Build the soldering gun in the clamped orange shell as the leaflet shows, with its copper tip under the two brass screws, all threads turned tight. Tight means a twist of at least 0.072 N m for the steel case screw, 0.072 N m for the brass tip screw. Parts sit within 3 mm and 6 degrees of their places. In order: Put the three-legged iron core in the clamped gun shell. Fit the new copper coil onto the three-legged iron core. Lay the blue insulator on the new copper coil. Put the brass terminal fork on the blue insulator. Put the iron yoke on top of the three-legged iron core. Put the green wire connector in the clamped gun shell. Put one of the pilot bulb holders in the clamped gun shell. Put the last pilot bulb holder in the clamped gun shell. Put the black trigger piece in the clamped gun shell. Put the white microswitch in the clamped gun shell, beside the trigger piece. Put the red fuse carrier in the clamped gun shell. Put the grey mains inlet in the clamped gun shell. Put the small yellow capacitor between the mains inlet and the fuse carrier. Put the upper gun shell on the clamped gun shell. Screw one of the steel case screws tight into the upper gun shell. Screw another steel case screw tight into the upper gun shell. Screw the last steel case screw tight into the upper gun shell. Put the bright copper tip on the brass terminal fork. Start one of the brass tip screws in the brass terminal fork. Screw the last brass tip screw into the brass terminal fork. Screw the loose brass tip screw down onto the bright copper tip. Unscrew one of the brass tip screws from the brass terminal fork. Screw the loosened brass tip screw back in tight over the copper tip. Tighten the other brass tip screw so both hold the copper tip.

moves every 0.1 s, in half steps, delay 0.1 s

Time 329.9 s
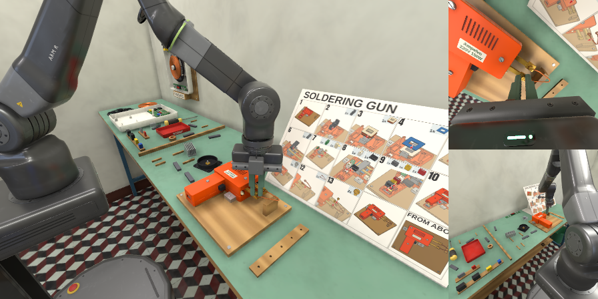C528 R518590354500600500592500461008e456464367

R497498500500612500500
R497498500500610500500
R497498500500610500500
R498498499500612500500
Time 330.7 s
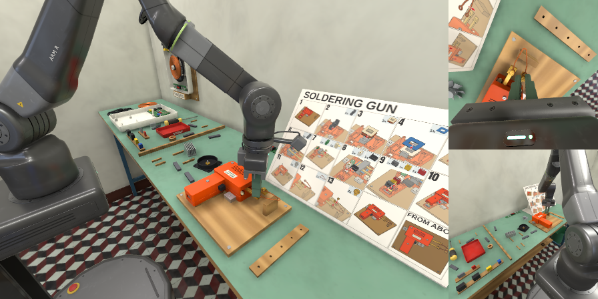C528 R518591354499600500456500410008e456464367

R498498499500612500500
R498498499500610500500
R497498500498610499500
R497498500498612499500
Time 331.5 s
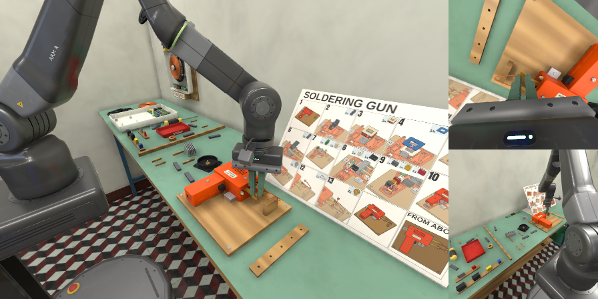C528 R518591353499600500413499550008e456464367

R497498500498612499500
R497498500500604500510
R497498500500566500506
R497498500500526500500
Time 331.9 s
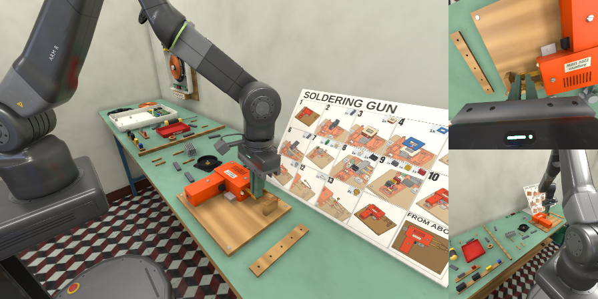C528 R518591353500600500471500596008e456464367

hold
hold
hold
hold
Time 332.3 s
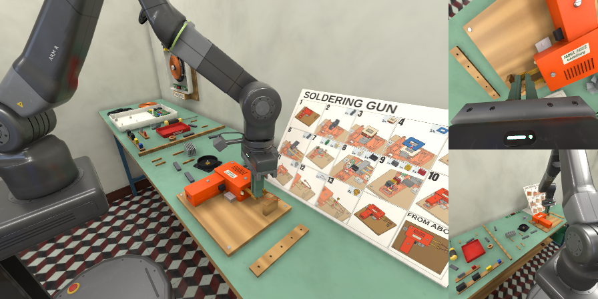C528 R518591353500600500476500597008e456464367

hold
hold
hold
R497498500500456500500
R497498500500414500500
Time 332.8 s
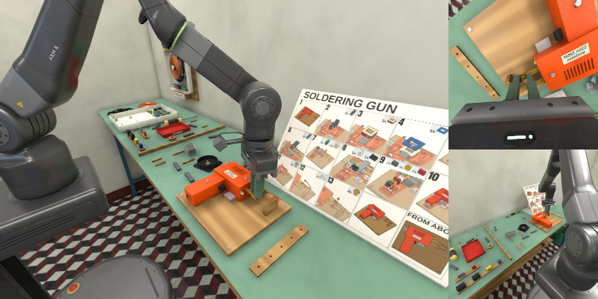C528 R518591353499600500465500594014e456464367

R497498500500396500500
R497498500501394498500
R497498500501392498500
R498498499500394500500
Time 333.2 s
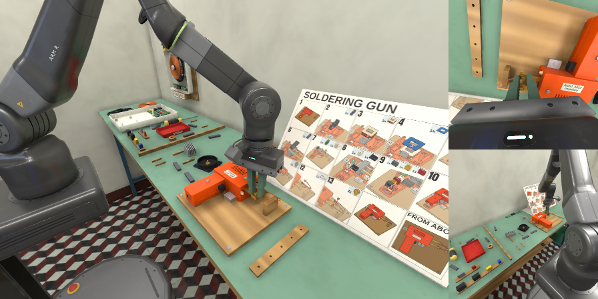C528 R517591353500600500409500542014e456464367

R500498500500394500500
R499498502500394500500
R497498500500394500500
R497498500500394500500
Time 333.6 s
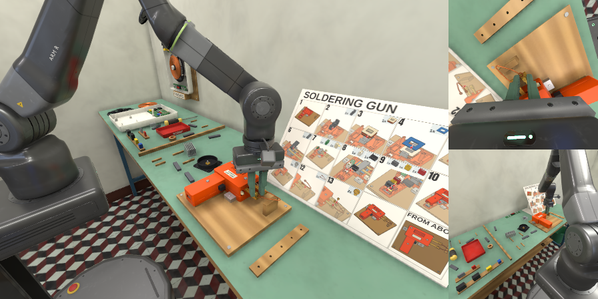C528 R518591354500600500406500466014e456464367

R497498500500392500500
R497498500500392500500
R497498500500394500500
R497498500500394500500
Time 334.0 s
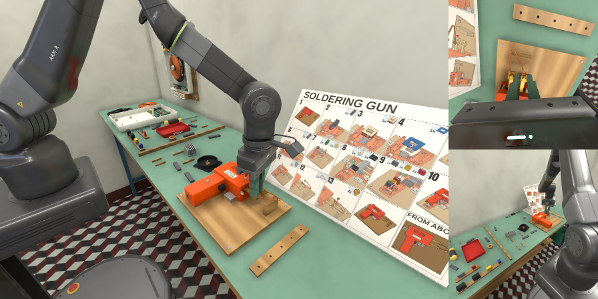C528 R518591354500600500457500410014e456464367

R497498500500394500500
R497498500500394500500
R498498499500394500500
R498498499501394498500
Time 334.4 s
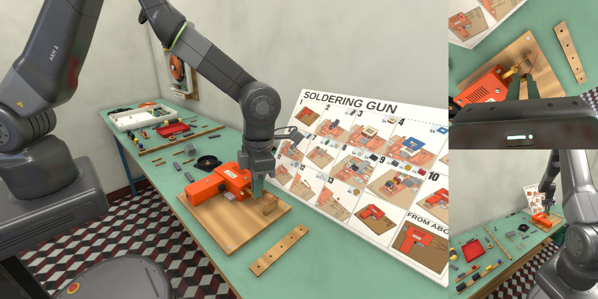C528 R518591353500600500533500406014e456464367

R497498500501394498500
R497498500500394500500
R499498502500392500500
R497498500500392500500
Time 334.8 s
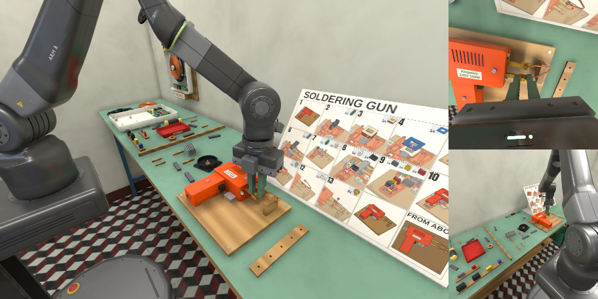C528 R518591353500600500590500457014e456464367

R497498500498394499500
R497498500498394499500
R497498500500394500500
R497498500500394500500
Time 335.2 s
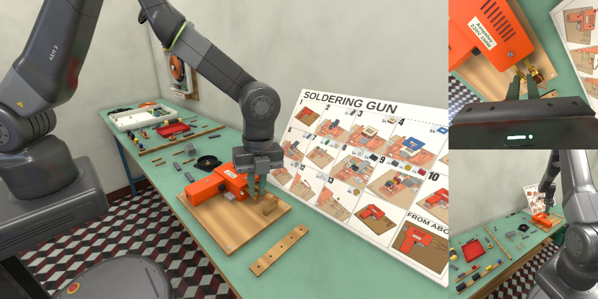C528 R518591354500600500594500533014e456464367

R497498500500394500500
R497498500500394500500
R498498499500394500500
R498498499500400500486
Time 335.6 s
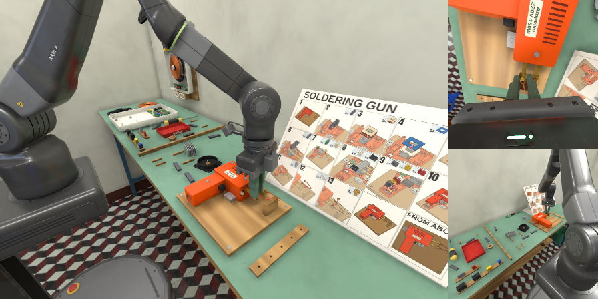C528 R518591353500600500544500590014e456464367

R497498500500438500500
R499498502500482500500
R499498502501516498500
R497498500501536498500
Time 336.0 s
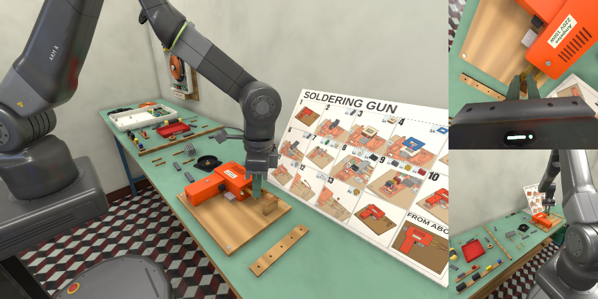C528 R518591354500600500523500597008e456464367

R497498500500566500500
R497498500500594500500
R497498500500608500500
R497498500500612500500
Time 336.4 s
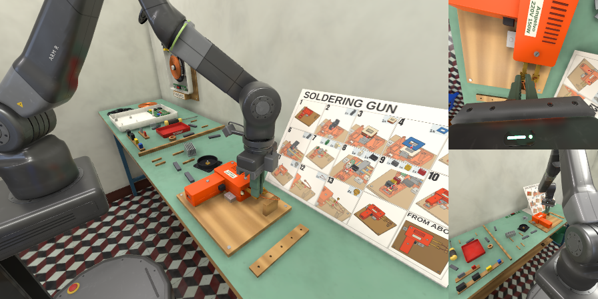C528 R518591353500600500575500566008e456464367

R497498500500612500500
R499498502500610500500
R497498500500610500500
R497498500500612500500
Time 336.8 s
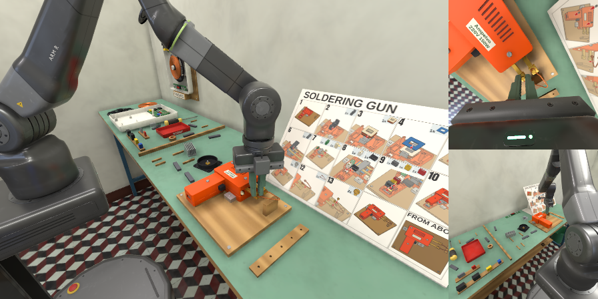C528 R518591354500600500600500491008e456464367

R497498500500612500500
R497498500500610500500
R497498500500610500500
R497498500500612500500
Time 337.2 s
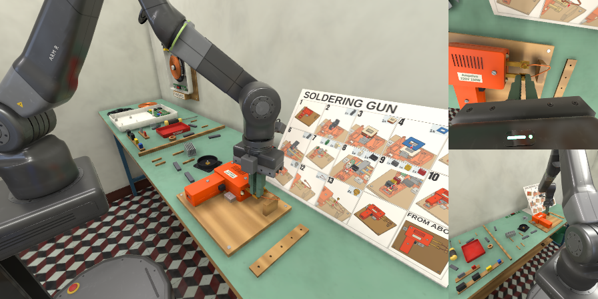C528 R518591354500600500561500421008e456464367

R498498499500612500500
R498498499500610500500
R497498500500610500500
R497498500500612500500
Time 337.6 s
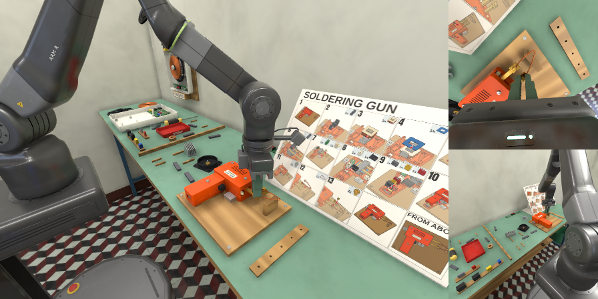C528 R518591354500600500485500401008e456464367

R497498500500612500500
R498498499500610500500
R498498499500610500500
R498498499498612499500
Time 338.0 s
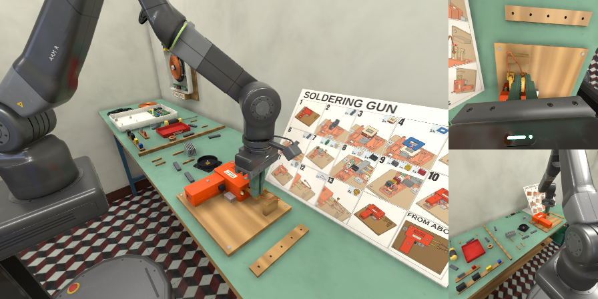C528 R518591354500600500418500443008e456464367

R497498500498612499500
R497496500500610500500
R497498500500610500500
R498498499500610500500
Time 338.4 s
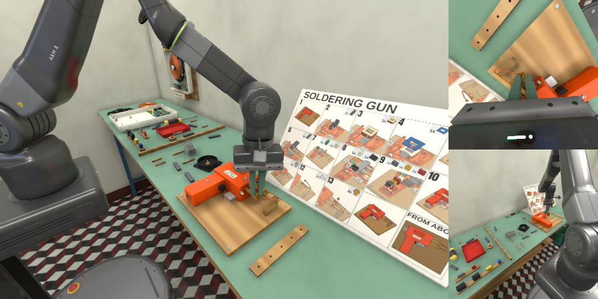C528 R518591354500600500402500521008e456464367

R497498500500612500500
R497498500500612500500
R497498500500610500500
R499498502500602500510
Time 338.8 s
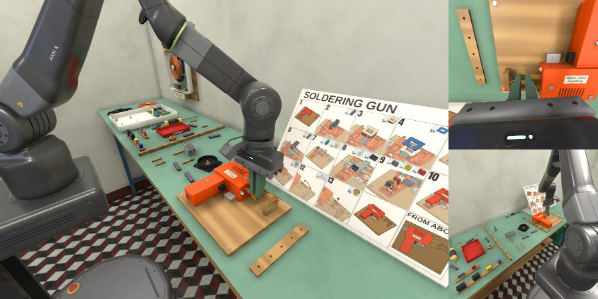C528 R518591353500600500448500586008e456464367

R499498502500566500506
R497498500500526500500
hold
hold
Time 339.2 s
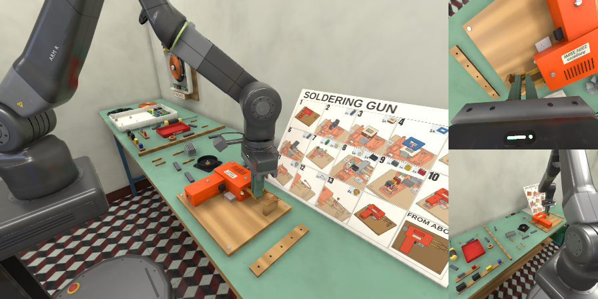C528 R518591353500600500476500597008e456464367

R497498500500500500500
hold
hold
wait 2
R497498500500456500500
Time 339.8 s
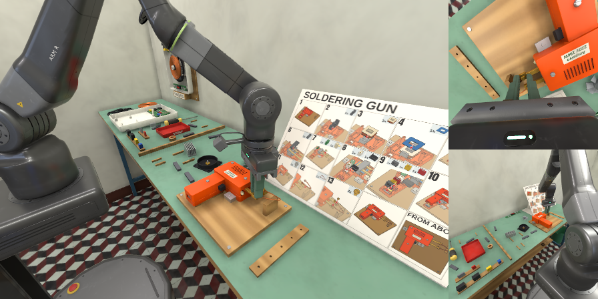C528 R518591354500600500476500597014e456464367

R497498500500414500500
R497498500500396500500
R497498500500394500500
R497498500501392498500
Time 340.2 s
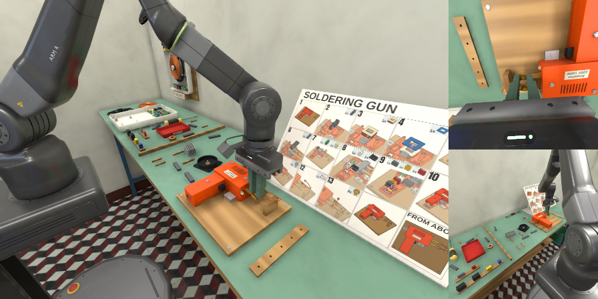C528 R518591354499600500426500567014e456464367

R498498499501394498500
R498496499500394500500
R497498500500394500500
R499498502500394500500
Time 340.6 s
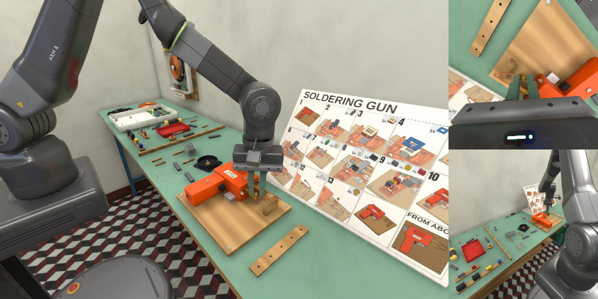C528 R518591353500600500400500495014e456464367

R497498500500394500500
R497498500500392500500
R497498500500392500500
R497498500500394500500
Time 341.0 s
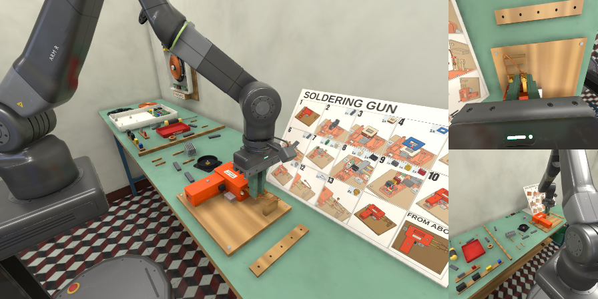C528 R518591354500600500433500426014e456464367

R497498500500394500500
R497498500500394500500
R498498499500394500500
R498498499500394500500
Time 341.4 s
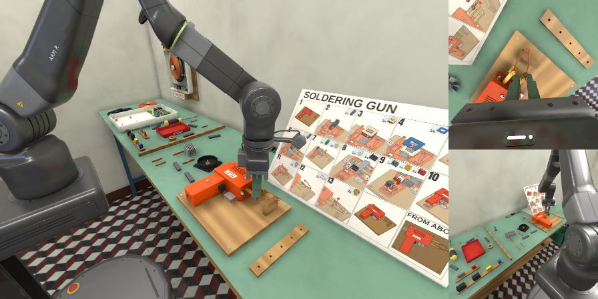C528 R518591354500600500505500400014e456464367

R497498500500394500500
R497498500501394498500
R499498502501394498500
R497498500500394500500
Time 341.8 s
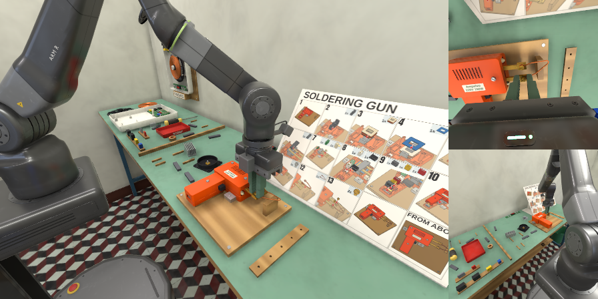C528 R518591353500600500574500432014e456464367

R497498500500392500500
R497498500500392500500
R497498500500394500500
R497498500498394499500
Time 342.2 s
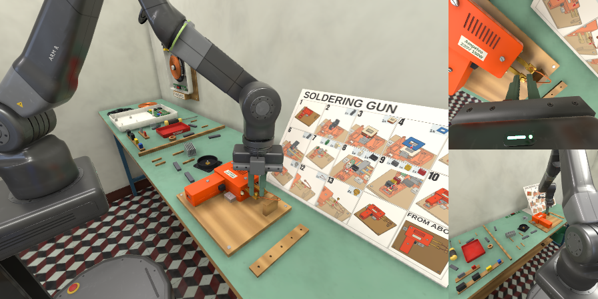C528 R518591353500600500600500504014e456464367

R497498500501394498500
R497498500500394500500
R498498499500394500500
R499498502500394500500
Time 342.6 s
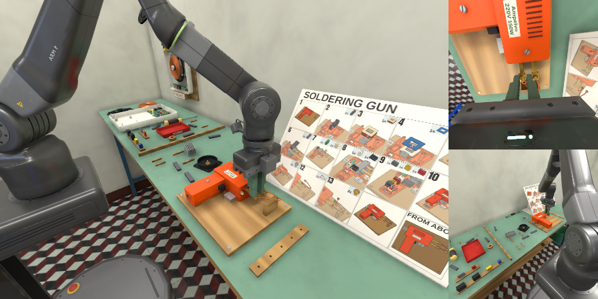C528 R518591353500600500568500573014e456464367

R497498500501402498486
R497498500501438498500
R497496500500482500500
R497496500500514500500
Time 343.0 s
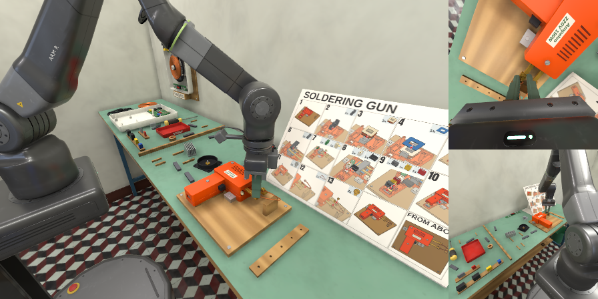C528 R518591354500600501518499598008e456464367

R497498500500536500500
R498498499500568500500
R500498500500594500500
R497498500500608500500
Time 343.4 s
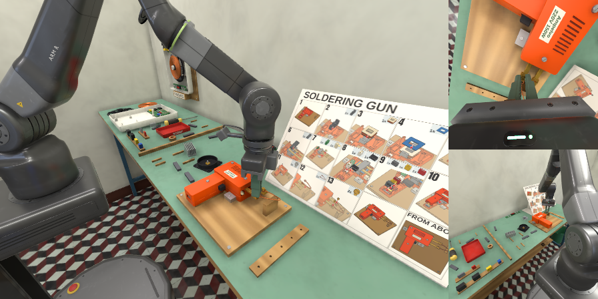C528 R518591353500600501553500585008e456464367

R497498500500610500500
R497498500500610500500
R497498500500610500500
R497498500500612500500
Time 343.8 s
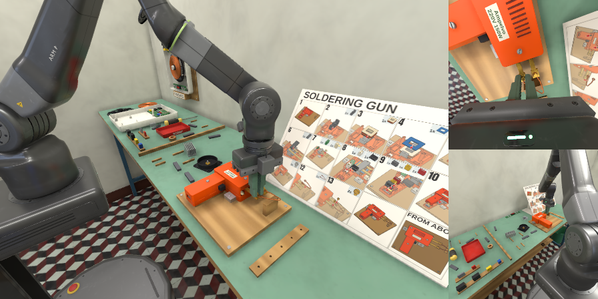C528 R518591353500600501598500521008e456464367

R497498500500612500500
R499496502500612500500
R499496502500610500500
R497498500500610500500
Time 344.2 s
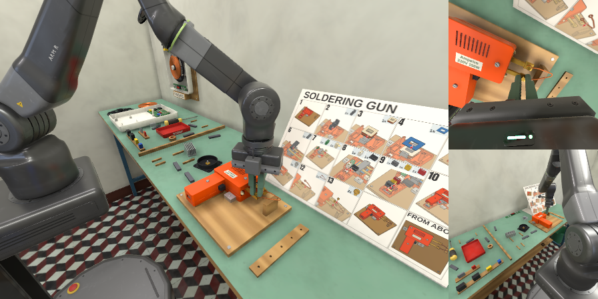C528 R518591354500600500582500443008e456464367

R497498500500612500500
R497498500500612500500
R497498500500610500500
R497498500500610500500
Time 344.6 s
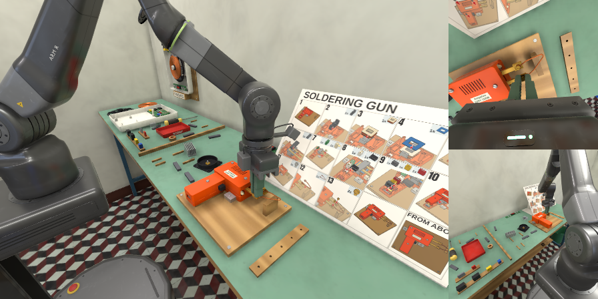C528 R518591354500600499515499401008e456464368

R498498499500612500500
R498498499500612500500
R497498500501610498500
R497498500501610498500
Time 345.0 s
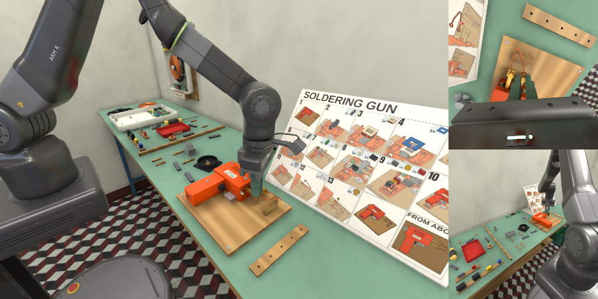C528 R518591354500600499438499421008e456464368

R497498500500612500500
R497496500500612500500
R497496500500610500500
R497498500500610500500
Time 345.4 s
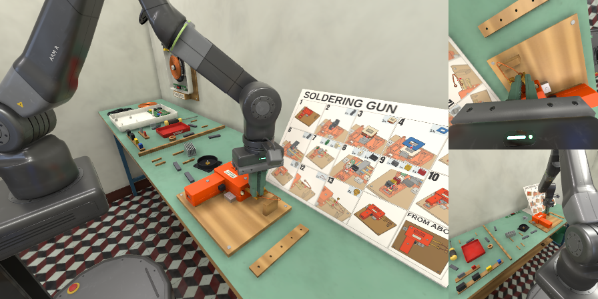C528 R518591354500600500400500491008e456464367

R497498500500612500500
R497498500500612500500
R497498500500610500500
R497498500500610500500
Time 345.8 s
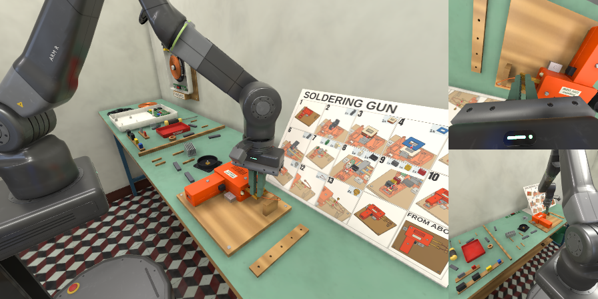C528 R518591354499600500425499567008e456464367

R497498500500604500510
R497498500500566500506
R497498500500526500500
hold
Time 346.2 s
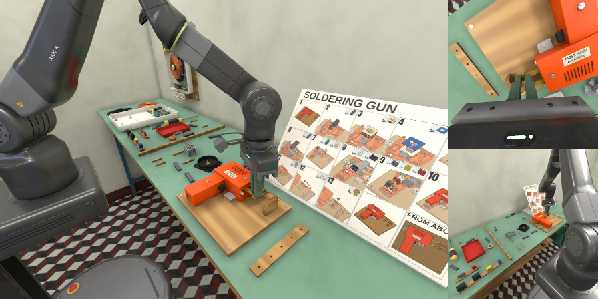C528 R518591353499600500476500597008e456464367

hold
hold
hold
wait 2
R497498500498456499500
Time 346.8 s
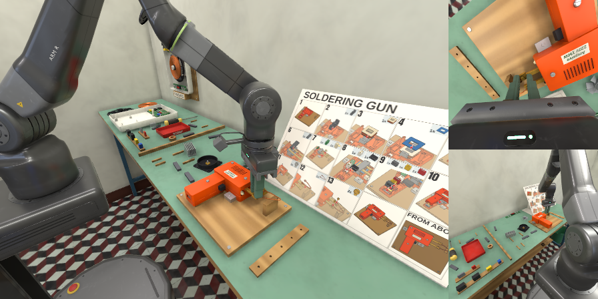C528 R518591354499600500476499597014e456464367

R497496500501412498500
R499496502500394500500
R498498499500394500500
R497500500500392500500
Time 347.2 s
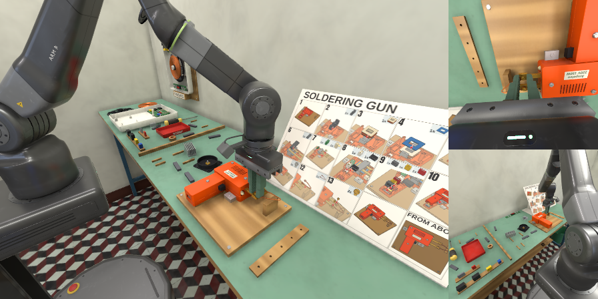C528 R518591354500600500425500566014e456464367

R497498500500392500500
R497498500500392500500
R497498500500394500500
R498498499500394500500
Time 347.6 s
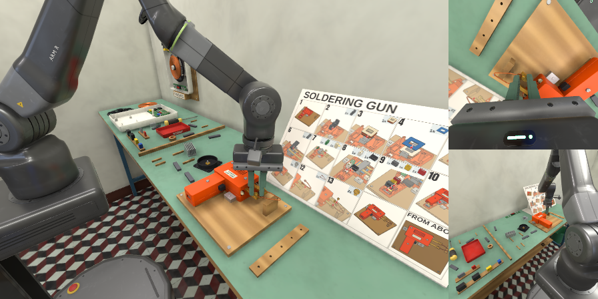C528 R518591354500600500400500494014e456464368

R498498499500392500500
R497498500500392500500
R497498500500392500500
R497498500500392500500
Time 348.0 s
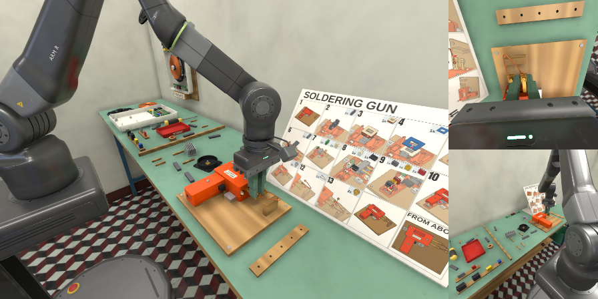C528 R518591353500600499434500425014e456464368

R497498500500394500500
R497498500500394500500
R499498502500392500500
R500498500500392500500
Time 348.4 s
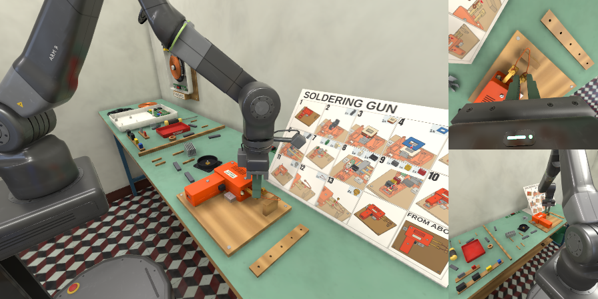C528 R518591354500600500507500400014e456464368

R497498500500392500500
R497498500500394500500
R497498500500394500500
R497498500500392500500
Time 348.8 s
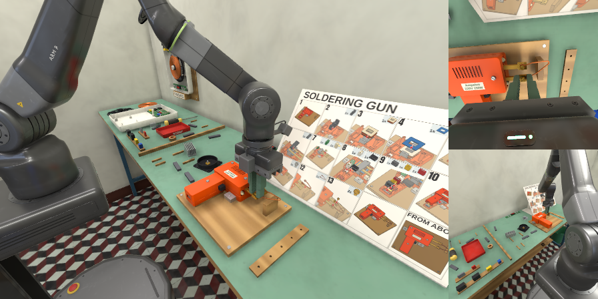C528 R518591354500600500576500434014e456464367

R497498500500392500500
R497498500500392500500
R497498500500394500500
R497498500500394500500
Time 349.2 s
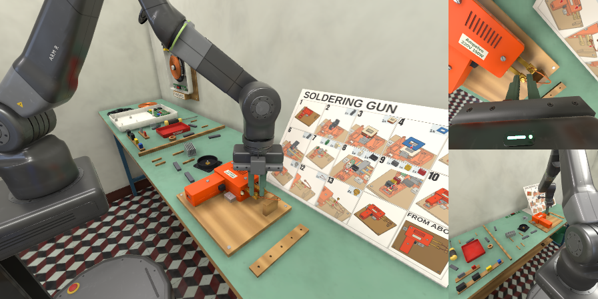C528 R518591354500600500600500508014e456464367

R498496499500400500486
R498498499501438498500
R497498500501482498500
R497498500500514500500
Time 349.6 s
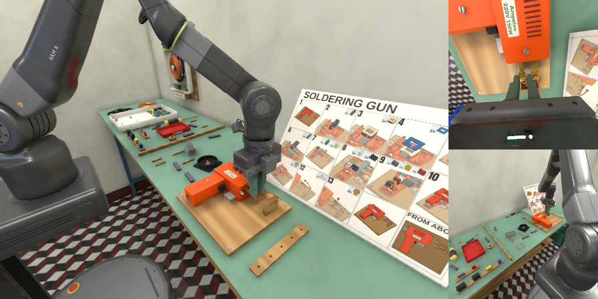C528 R518591353500600500580500560014e456464367

R497498500500536500500
R497498500500566500500
R497498500500592500500
R499498502500604500500
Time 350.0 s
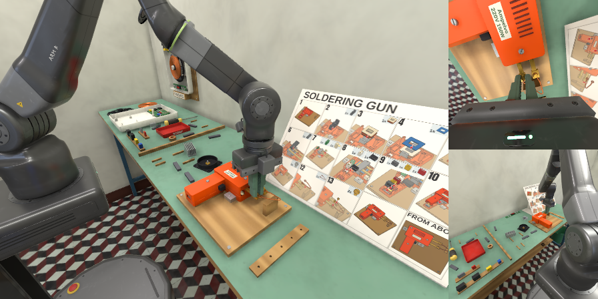C528 R518591353500600500596500528008e456464367

R499498502500606500500
R497498500500606500500
R497498500500606500500
R497498500500608500500
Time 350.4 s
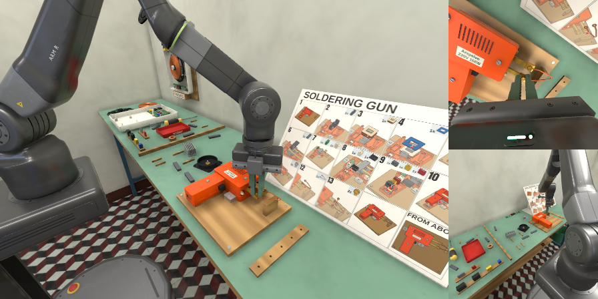C528 R518591354500600500588500453008e456464367

R497498500500608500500
R497498500500608500500
R498498499500608500500
R498498499500608500500
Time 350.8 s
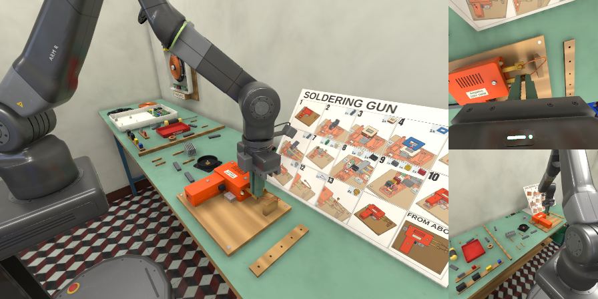C528 R518591354500600500528500404008e456464367

R497498500500608500500
R497498500500606500500
R499498502500606500500
R498498503500608500500
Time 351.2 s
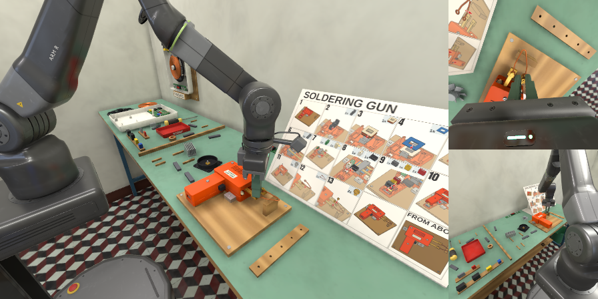C528 R518591353500600500453499412008e456464367

R496498502501608498500
R497498500501608498500
R497498500500602500510
R500498500500566500506
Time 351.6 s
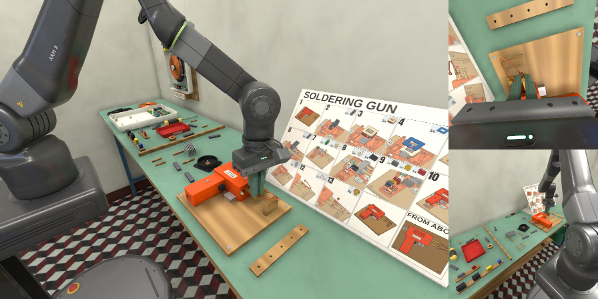C528 R518591353500600500404500471008e456464367

hold
R497498500
R497498500500500500500
R497498500
